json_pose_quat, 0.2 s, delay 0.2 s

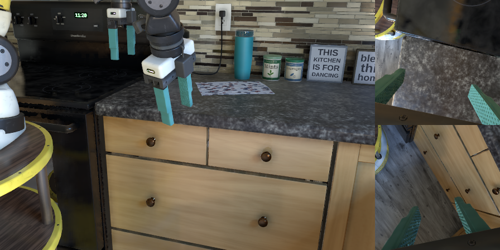R 568 170 255, 0 38 -93, 31 88 36, 60. L 244 568 304, 0 0 -100, 0 100 0, 110. Camera 811 -546 484, -28 90 -33, 95 30 1
{"right": {"position": [0.568, 0.170, 0.255], "rotation": [0.031, -0.155, -0.969, -0.190], "gripper": 0.060}, "left": {"position": [0.244, 0.568, 0.304], "rotation": [0.001, 0.000, -1.000, 0.001], "gripper": 0.110}}

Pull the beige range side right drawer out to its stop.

{"right": {"position": [0.608, 0.240, 0.199], "rotation": [0.050, -0.253, -0.912, -0.318]}}
